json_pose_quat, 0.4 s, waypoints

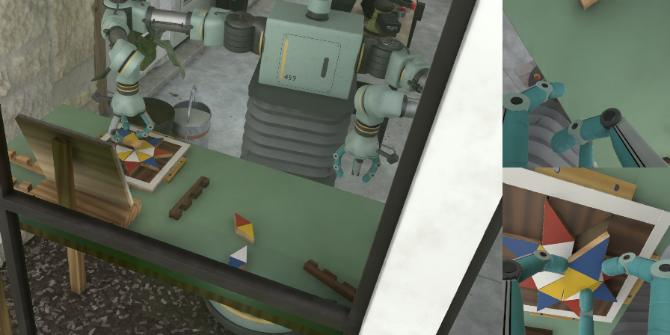R 300 -465 55, -2 1 -100, -90 43 2, 43, tips 0 -32 133, 24 15 132, -24 14 132. L 369 178 109, 0 0 -100, 100 -2 0, 54, tips 0 -29 102, 33 -19 146, -33 -19 146. Base. Camera 1629 25 989, -81 -8 -58, -18 98 12
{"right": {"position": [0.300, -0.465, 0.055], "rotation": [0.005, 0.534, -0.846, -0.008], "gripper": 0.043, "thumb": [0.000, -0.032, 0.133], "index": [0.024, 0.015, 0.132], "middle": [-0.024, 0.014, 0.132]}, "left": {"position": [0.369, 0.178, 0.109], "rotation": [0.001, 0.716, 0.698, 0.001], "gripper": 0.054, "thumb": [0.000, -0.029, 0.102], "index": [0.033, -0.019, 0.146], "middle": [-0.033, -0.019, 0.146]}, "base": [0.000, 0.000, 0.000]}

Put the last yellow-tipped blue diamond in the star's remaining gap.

{"right": {"position": [0.291, -0.487, 0.051], "rotation": [0.008, 0.493, -0.870, -0.006], "gripper": 0.028, "thumb": [0.000, -0.026, 0.131], "index": [0.021, 0.010, 0.130], "middle": [-0.022, 0.009, 0.130]}, "left": {"rotation": [-0.004, 0.716, 0.698, -0.004], "thumb": [0.000, -0.028, 0.102], "index": [0.034, -0.019, 0.146]}}
